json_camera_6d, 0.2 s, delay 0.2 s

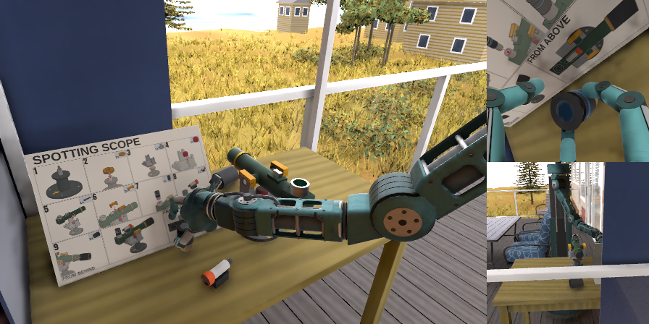R -149 167 786, -52 51 69, 61 78 -13, 51, tips 0 -42 152, 26 15 153, -26 15 153. Base. Camera 589, 4 -89 -46
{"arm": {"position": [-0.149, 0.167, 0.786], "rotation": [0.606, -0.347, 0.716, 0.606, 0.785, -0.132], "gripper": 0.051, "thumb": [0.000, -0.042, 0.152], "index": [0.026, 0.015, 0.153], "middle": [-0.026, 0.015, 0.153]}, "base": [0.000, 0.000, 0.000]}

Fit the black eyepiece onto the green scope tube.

{"arm": {"position": [-0.148, 0.150, 0.776], "rotation": [0.605, -0.349, 0.716, 0.607, 0.784, -0.131], "gripper": 0.037, "thumb": [0.000, -0.042, 0.152], "index": [0.017, 0.010, 0.150], "middle": [-0.017, 0.010, 0.150]}, "base": [0.000, 0.000, 0.000]}
